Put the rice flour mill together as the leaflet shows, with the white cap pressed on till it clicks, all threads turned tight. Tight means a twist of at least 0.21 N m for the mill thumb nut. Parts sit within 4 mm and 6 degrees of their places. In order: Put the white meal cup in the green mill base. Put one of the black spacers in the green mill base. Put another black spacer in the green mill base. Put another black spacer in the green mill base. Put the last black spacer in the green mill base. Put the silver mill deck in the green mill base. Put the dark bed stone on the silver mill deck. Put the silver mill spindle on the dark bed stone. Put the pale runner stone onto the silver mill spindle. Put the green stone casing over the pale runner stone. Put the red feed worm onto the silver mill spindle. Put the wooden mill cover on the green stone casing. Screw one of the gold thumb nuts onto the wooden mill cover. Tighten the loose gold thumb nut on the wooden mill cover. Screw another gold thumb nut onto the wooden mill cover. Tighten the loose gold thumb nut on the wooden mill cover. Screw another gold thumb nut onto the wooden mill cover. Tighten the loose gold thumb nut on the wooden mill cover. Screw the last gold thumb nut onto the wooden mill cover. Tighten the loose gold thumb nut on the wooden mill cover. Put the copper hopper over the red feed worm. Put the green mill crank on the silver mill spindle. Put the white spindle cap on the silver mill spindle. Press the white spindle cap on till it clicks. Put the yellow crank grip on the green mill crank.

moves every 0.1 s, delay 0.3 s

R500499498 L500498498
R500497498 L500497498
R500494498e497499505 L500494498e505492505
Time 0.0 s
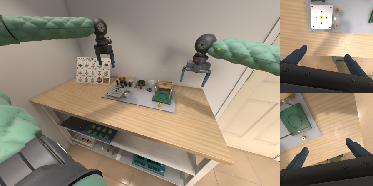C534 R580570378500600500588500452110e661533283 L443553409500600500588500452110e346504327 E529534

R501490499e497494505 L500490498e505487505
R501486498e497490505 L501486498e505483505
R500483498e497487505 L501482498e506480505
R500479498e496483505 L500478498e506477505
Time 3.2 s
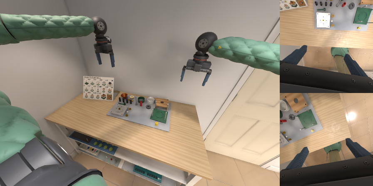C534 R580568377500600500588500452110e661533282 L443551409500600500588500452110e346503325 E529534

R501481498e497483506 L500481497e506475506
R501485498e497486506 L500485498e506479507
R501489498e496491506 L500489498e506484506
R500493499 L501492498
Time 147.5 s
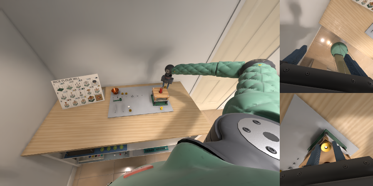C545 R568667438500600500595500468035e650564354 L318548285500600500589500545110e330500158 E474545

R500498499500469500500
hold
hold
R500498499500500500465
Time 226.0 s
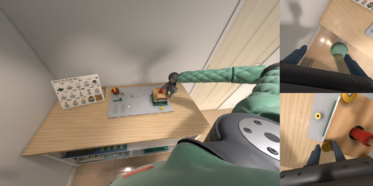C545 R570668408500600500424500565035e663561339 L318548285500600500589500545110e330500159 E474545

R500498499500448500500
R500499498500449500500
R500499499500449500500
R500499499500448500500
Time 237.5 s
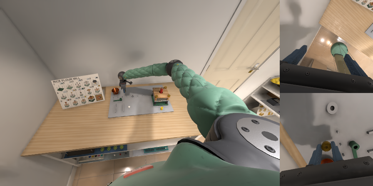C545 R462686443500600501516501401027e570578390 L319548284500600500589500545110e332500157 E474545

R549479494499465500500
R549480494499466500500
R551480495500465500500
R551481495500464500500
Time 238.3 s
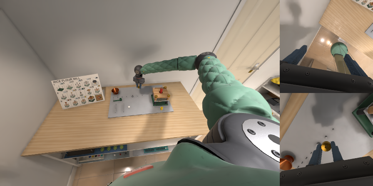C545 R503668439499600501594501466027e610565381 L319548284500600500589500545110e331500157 E474545

R551488495500464500500
R545494495500468499500
R534501496500476499500
R520503498500485500500
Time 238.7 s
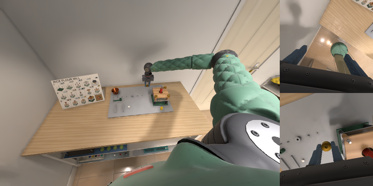C545 R525661437499600500598501520027e628560372 L318548285500600500589500545110e331500158 E474545

R508502499
hold
hold
hold
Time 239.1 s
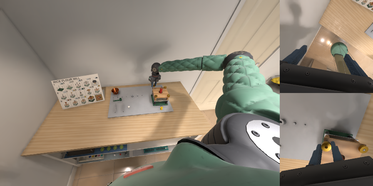C545 R537662436499600500587500549027e634560368 L318548285500600500589500545110e330500158 E474545

R501501498
R502505497
R501507498
R500506499
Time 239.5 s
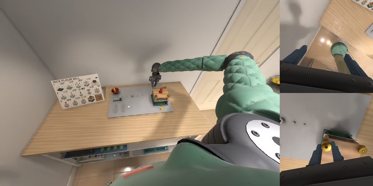C545 R537662436500600500587500549027e635560368 L318548285500600500589500545110e331500158 E474545

hold
hold
R501498499
hold
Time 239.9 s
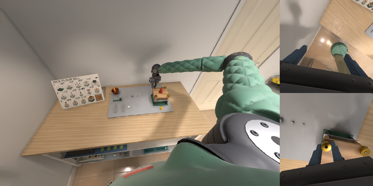C545 R537665436500600500587500549027e634561368 L318548285500600500589500545110e330500158 E474545

R501499499
R501503499
R501506499500503500500
R501504499500523500500
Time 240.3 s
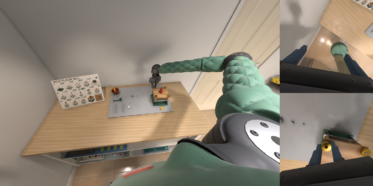C545 R537665436500600500587500549027e634561368 L318548285500600500589500545110e331500158 E474545

R500502499500544500500e493501505
R501502499500554500500
R501501499500555500500
R501501499500555500500
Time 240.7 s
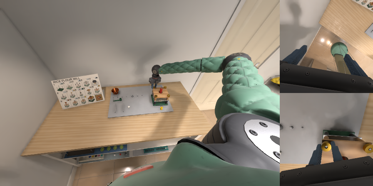C545 R537667436500600500598500517027e633562369 L318548285500600500589500545110e331500158 E474545

R501501499500555500500e494502504
R501501499500555500500
R501501499500555500500
R501501499500556500500e494504504
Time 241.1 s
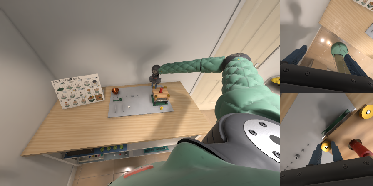C545 R537667436500600500579500439027e633563368 L318548285500600500589500545110e331500158 E474545

R501501499500556500500
R501501499500556500500
R501501499500556500500e494503504
R501501499501556500500
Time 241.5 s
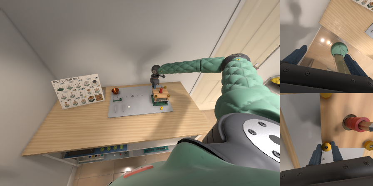C545 R537667436500600500509500400027e633563368 L318548285500600500589500545110e331500158 E474545

R501501499501555500500
R501501499500557500500e494504504
R501501499500556500500
R501501499500555500500
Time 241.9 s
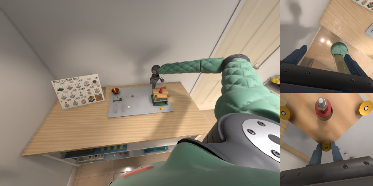C545 R537667436500600500432501427027e634565368 L318548285500600500589500545110e331500158 E474545

R501501499500556501500e494503504
R501501499500555501500
R501500499500554500500
R501500499500555500500
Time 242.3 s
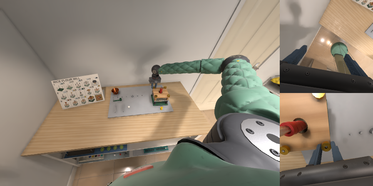C545 R537667436500600500400500503027e634565368 L318548285500600500589500545110e331500158 E474545

R500500499500556500500e494504504
R500500499500555500500
R500500499500555500500
R500500499500555500500e494502504
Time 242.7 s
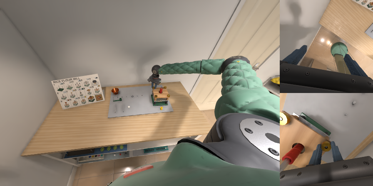C545 R537667436500600500435500576027e634566368 L318548285500600500589500545110e330500158 E474545

R500500499500552500500
R500500499500531500500
R500500499500511500500
hold
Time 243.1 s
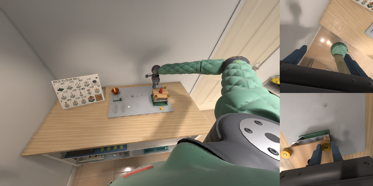C545 R537667436500600500509500600027e634567368 L318548285500600500589500545110e330500158 E474545

R501500499
R501500499500500501510
R501500499500500501509
R501500499500500500500
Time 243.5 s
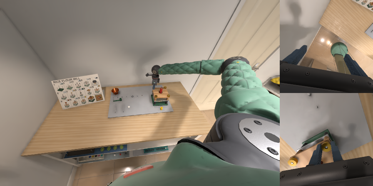C545 R537667436500600500519500598026e634567367 L318548285500600500589500545110e330500158 E474545

hold
R501499499500496500500
R501498499501478500500
R500498498501459500500
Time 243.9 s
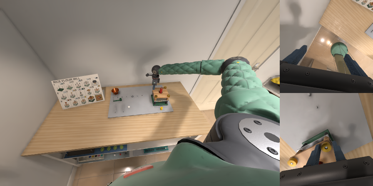C545 R537668436500600500519500598035e634567367 L318548285500600500589500545110e330500158 E474545

R500498498500450500500e492499506
R500499499500448500500
R500498500500448500500
R501498499500449500500e495499504
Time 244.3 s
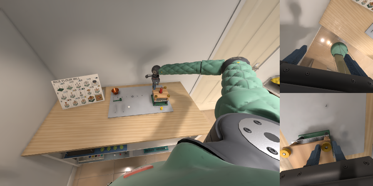C545 R537668436500600500468500595035e634567367 L318548285500600500589500545110e330500158 E474545

R501498499500449500500
R501498499500448500500
R501498499500448500500e493499505
R501499499500449500500
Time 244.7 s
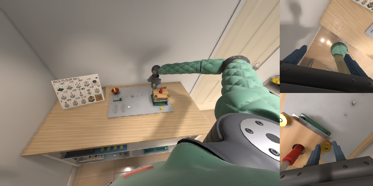C545 R537667436500600500411500545035e634565367 L318548285500600500589500545110e331500158 E474545

R500499499500449500500
R501499499500448500500
R501498499500448501500e495497504
R501499499500449501500
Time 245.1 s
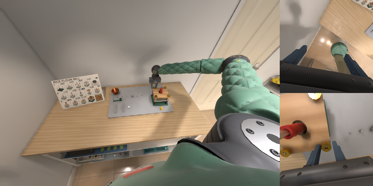C545 R537668436500600500405500468035e634565368 L318548285500600500589500545110e330500158 E474545

R501498500500449500500
R501499499500448500500
R501499499501449500500e493500505
R501499499501449500500
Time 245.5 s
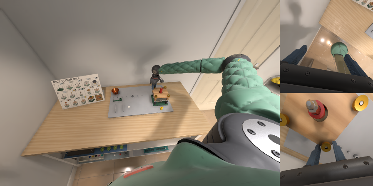C545 R537667436500600500456500410035e634564368 L318548285500600500589500545110e331500158 E474545

R501498500500448500500
R501499499500449500500e492500506
R500498499500449500500
R500498499500448500500
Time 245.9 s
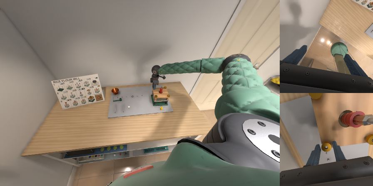C545 R537668436500600500532500405035e634564368 L318548285500600500589500545110e331500158 E474545

R501498500500449500500
R501499499500449500500e493500505
R501499499500448500500
R500498499500449500500
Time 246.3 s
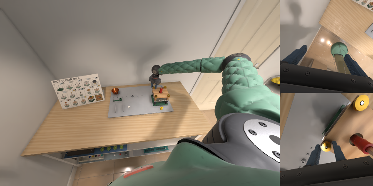C545 R537667436500600500589500455035e634563368 L318548285500600500589500545110e331500158 E474545

R501499499500449500500e493500505
R501499499500452500500
R500499499500470500500
R501499499500490500500
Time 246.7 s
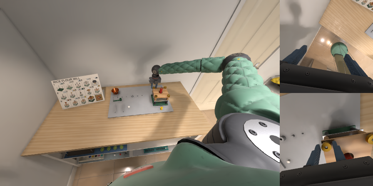C545 R537667436500600500595500531035e633562368 L318548285500600500589500545110e331500158 E474545

hold
R501499499500500500465
hold
hold
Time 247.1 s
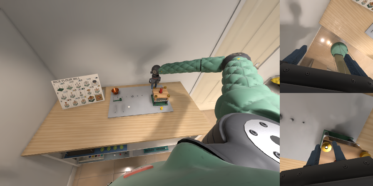C545 R537667436500600500583500556035e633562368 L318548285500600500589500545110e331500158 E474545

hold
hold
hold
R501499499500504500500
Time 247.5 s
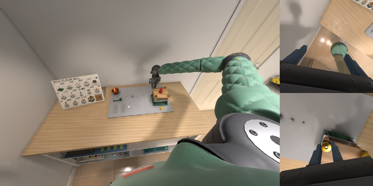C545 R537667436500600500583500556026e633562368 L318548285500600500589500545110e331500158 E474545

R501499499500523500500
R501499499500544500500e493501505
R501499499500554500500
R501499499500554500500
R501499499500555500500e494503504
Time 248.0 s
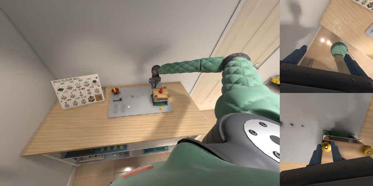C545 R537667436500600500597500524025e633562368 L318548285500600500589500545110e331500158 E474545

R501499499500555500500
R501499499500556500500
R501499499500554500500e494503504
R501499499500555500500
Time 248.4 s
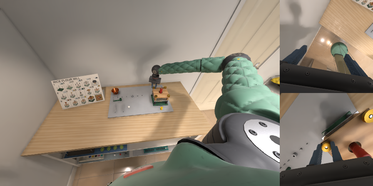C545 R537667436500600500583500444025e633563368 L318548285500600500589500545110e331500158 E474545

R501499499500554500500
R501499499500555500500e493502505
R501499499500555500500
R500499499500554500500
